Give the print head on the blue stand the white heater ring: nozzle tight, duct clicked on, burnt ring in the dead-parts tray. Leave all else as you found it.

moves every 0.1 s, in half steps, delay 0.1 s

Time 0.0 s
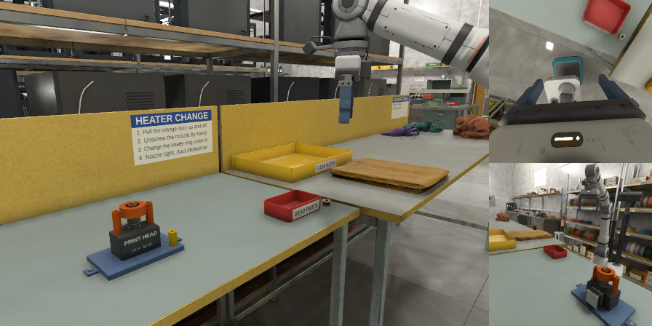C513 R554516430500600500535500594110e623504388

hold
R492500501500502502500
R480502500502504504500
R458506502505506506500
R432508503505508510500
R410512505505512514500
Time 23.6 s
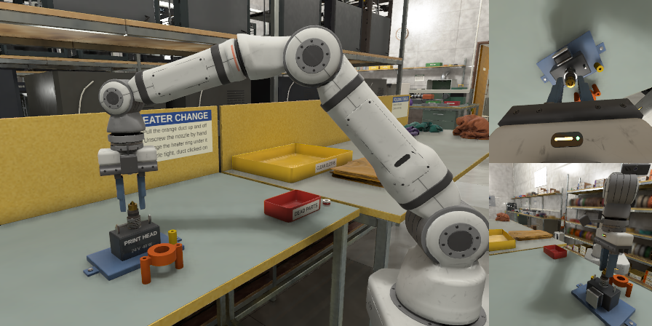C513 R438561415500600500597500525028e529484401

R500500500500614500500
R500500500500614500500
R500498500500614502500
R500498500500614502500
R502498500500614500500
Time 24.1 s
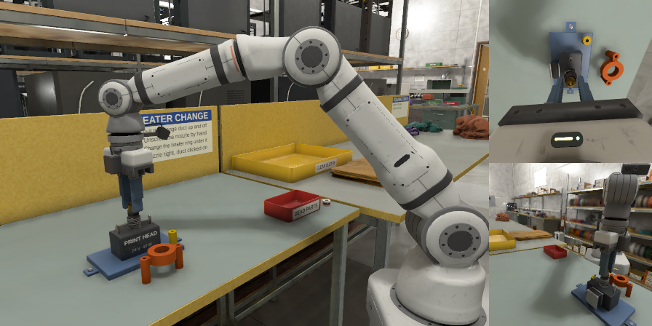C513 R438561415500600500570500428028e528484401

R502500500498606500500
R500500500500566500500
R500500500500526500500
hold
R500500500500500500472
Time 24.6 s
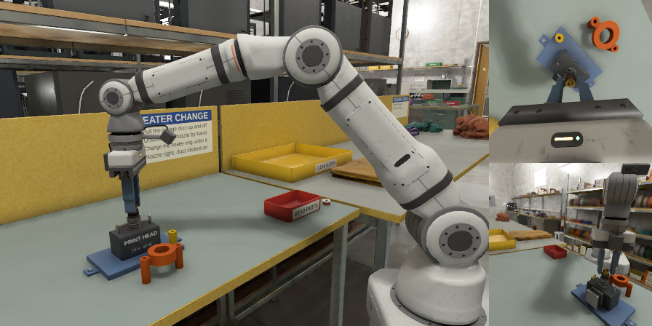C513 R438561415500600500505500400028e528484401

hold
hold
hold
hold
hold
R500500500500452500500
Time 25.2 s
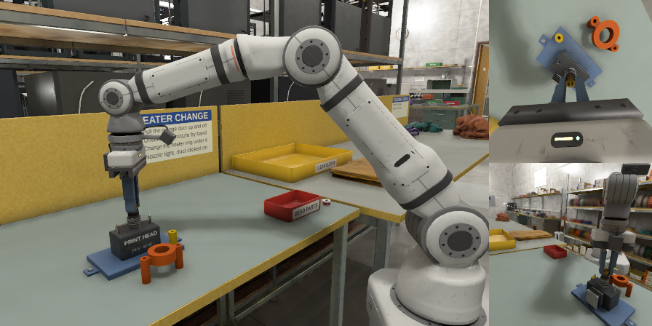C513 R438561415500600500505500400017e528484401

R500500500500406500500
R500500500500388500500
R500500500500388500500
R500500500500386500500
R500500500500386500500
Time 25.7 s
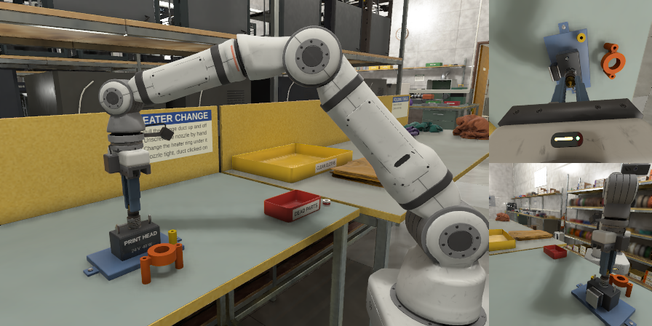C513 R438561415500600500564500423017e528484401

R500500500500386500500
R500500500500386500500
R500500500500386500500
R500500500500386500500
R500500500500386500500
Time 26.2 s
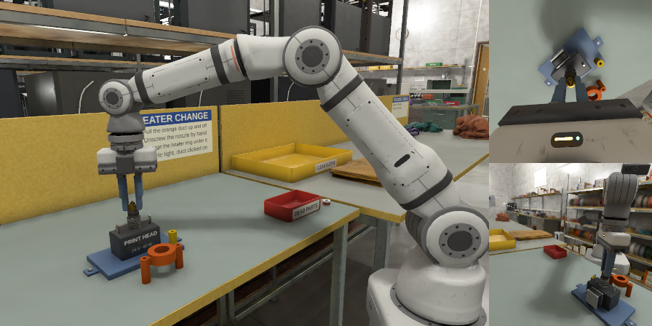C513 R438561415500600500599500517017e528485401

R500500500500386500500
R500500500500386500500
R500500500500386500500
R500500500500386500500
R500500500500386500500
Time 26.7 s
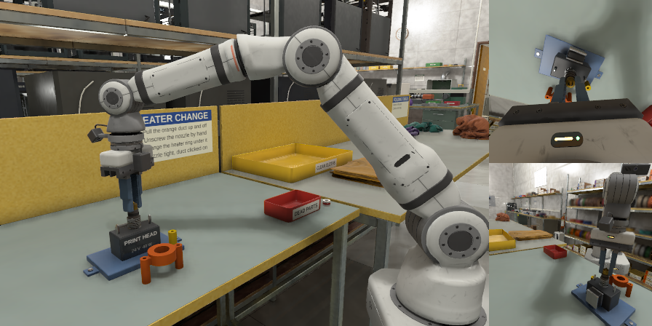C513 R438561415500600500525500597017e528484401

R500500500500386500500
R500500500500386500500
R500500500500386500500
R500500500500386500500
R500500500500386500500
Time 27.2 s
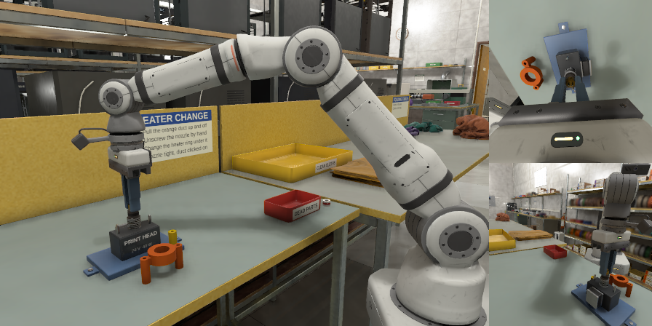C513 R438560415500600500428500570017e528484401

R500500500500386500500
R500500500500386500500
R500500500500386500500
R500500500500386500500
R500500500500386500500
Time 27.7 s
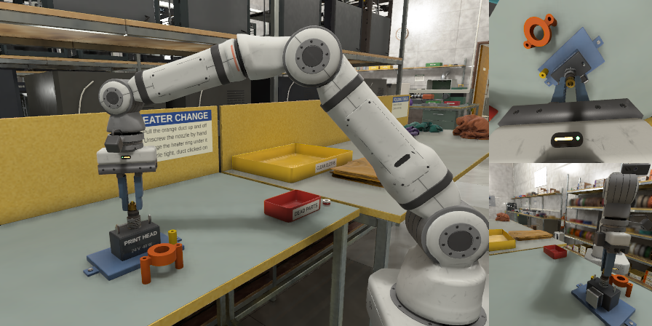C513 R438560415500600500404500473017e528484401

R500500500500386500500
R500500500500394500511
R500500500500432500500
R500500500500474500500
hold
